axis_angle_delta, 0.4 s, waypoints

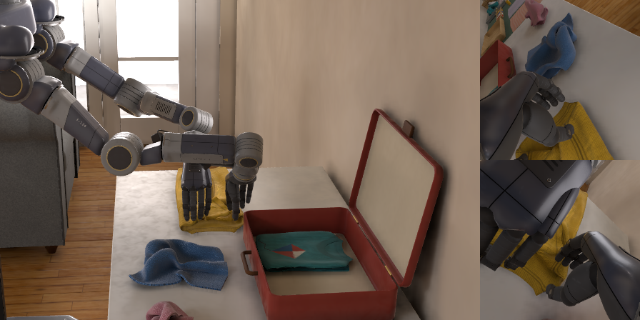R 599 -189 49, 0 1 -100, -6 100 1, 40, tips 15 19 125, 21 75 126, 4 74 125, -12 76 122, -27 77 109. L 484 -189 49, 0 1 -100, 6 100 1, 41, tips 15 -19 124, 21 -74 126, 4 -75 125, -13 -75 122, -28 -78 109. Base. Camera 420 -1970 858, 10 93 -35, 99 -10 2

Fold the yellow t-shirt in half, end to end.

right position: 0.2 0.2 -3.0; rotation: 1.00 0.01 0.03 1.4; gripper: 4.0; thumb: 0.0 0.0 0.0; index: 0.0 0.0 0.0; middle: 0.0 0.0 0.0; ring: 0.0 0.1 0.0; little: 0.0 0.1 0.0
left position: -0.4 0.2 -3.0; rotation: 1.00 -0.08 -0.01 1.4; gripper: 4.1; thumb: 0.0 0.0 0.0; index: 0.0 -0.1 0.0; middle: 0.0 -0.1 0.0; ring: 0.0 0.0 0.0; little: 0.0 -0.1 0.0
base: 0.0 0.0 0.0
